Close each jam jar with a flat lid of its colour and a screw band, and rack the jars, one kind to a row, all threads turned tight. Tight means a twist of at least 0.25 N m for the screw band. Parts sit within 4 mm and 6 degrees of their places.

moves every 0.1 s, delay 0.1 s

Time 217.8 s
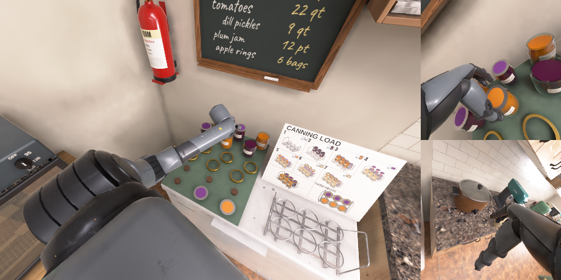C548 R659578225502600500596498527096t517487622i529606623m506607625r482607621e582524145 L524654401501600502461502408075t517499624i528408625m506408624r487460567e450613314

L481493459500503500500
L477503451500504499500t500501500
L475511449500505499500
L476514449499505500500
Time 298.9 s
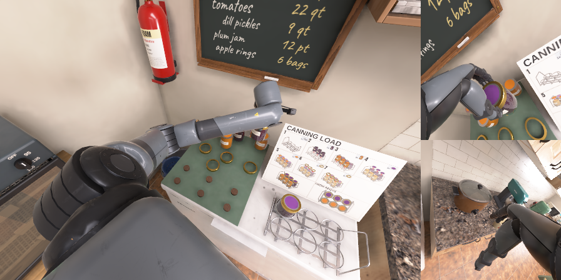C548 R659578225502600500596498527096t517487622i529606623m506607625r482607621e583524145 L561616378500600500461500408064t516493624i527413625m506412624r487458556e467595333

L523477456500514500500
L524489453500515501500e512500499
L525496452500515500500e512501498
L525502452499515500500
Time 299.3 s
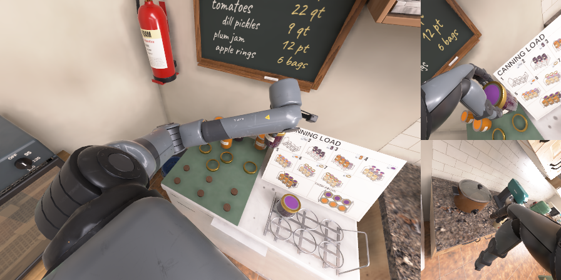C548 R659578225502600500596498527096t517487622i529606623m506607625r482607621e583524145 L571610359500600500442500419064t516493624i527413625m506412624r487458556e472596333

L524505452499515500500
L524506451500515500500
L524506451500515499500
L524506452499515499500
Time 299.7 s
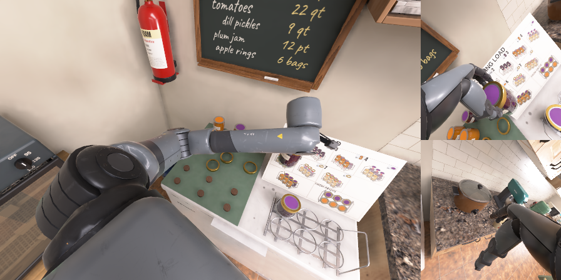C548 R659578225502600500596498527096t517487622i529606623m506607625r482607621e583524145 L582613338500600500425500434064t516493624i527413625m506412624r487458556e479598330

L524506453499515500500
L524509453500515500500e520501493
L524513454500515499500e519501492
L522518456500514500500e517504490
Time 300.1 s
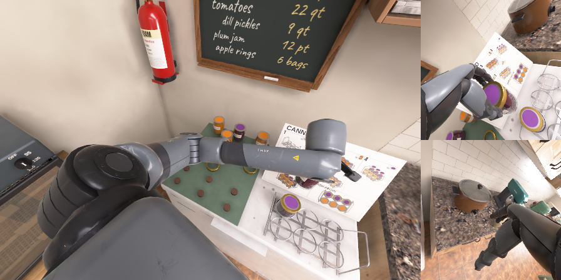C548 R659578225502600500596498527096t517487622i529606623m506607625r482607621e583524145 L593618317500600500412500453064t516493624i527413625m506412624r487458556e487599326

L520524458500513500500e515506488
L516533465499511499500e510509487
L513540473499508499500e504510487
L507542484500505499500
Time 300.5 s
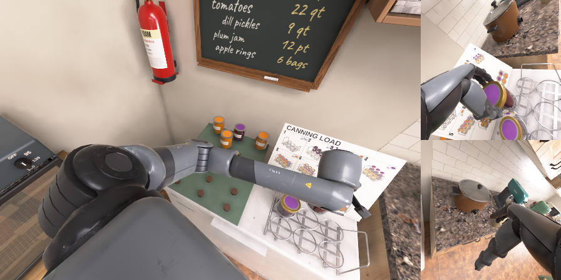C548 R659578225502600500596498527096t517487622i529606623m506607625r482607621e582524145 L601633302500600500405500468064t516493624i527413625m506412624r487458556e492602321

L502540493
L499532498
L498522500499500500500
L499510500
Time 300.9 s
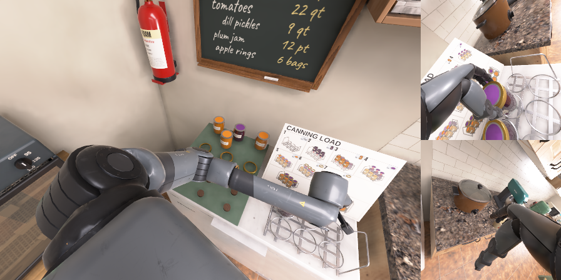C548 R659578225502600500596498527096t517487622i529606623m506607625r482607621e582524145 L602647300500600500405500470064t516493624i527413625m506412624r487458556e491606317

hold
hold
hold
hold
